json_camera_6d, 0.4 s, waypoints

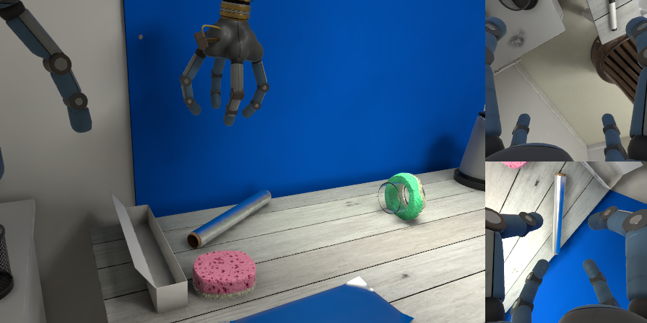R -43 -113 829, -15 91 40, -29 -42 86, 91, tips 0 -56 179, 54 0 179, 0 54 179, -55 0 179. L -260 -27 360, -3 95 31, 74 -19 65, 195, tips 0 110 179, 110 0 179, 0 -110 179, -110 0 179. Camera 455, 3 -95 -31
{"right": {"position": [-0.043, -0.113, 0.829], "rotation": [-0.947, -0.013, -0.321, -0.285, -0.423, 0.860], "gripper": 0.091, "thumb": [0.000, -0.056, 0.179], "index": [0.054, 0.000, 0.179], "middle": [0.000, 0.054, 0.179], "ring": [-0.055, 0.000, 0.179]}, "left": {"position": [-0.260, -0.027, 0.360], "rotation": [-0.675, -0.245, 0.697, 0.738, -0.187, 0.649], "gripper": 0.195, "thumb": [0.000, 0.110, 0.179], "index": [0.110, 0.000, 0.179], "middle": [0.000, -0.110, 0.179], "ring": [-0.110, 0.000, 0.179]}}

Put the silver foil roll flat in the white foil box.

{"right": {"position": [-0.055, -0.117, 0.844], "rotation": [-0.968, -0.053, -0.243, -0.195, -0.449, 0.872], "gripper": 0.093, "thumb": [0.000, -0.057, 0.179], "index": [0.057, 0.000, 0.179], "middle": [0.000, 0.056, 0.179], "ring": [-0.057, 0.000, 0.179]}, "left": {"position": [-0.259, -0.030, 0.357], "rotation": [-0.674, -0.245, 0.697, 0.738, -0.188, 0.648], "gripper": 0.195, "thumb": [0.000, 0.110, 0.179], "index": [0.110, 0.000, 0.179], "middle": [0.000, -0.110, 0.179], "ring": [-0.110, 0.000, 0.179]}}
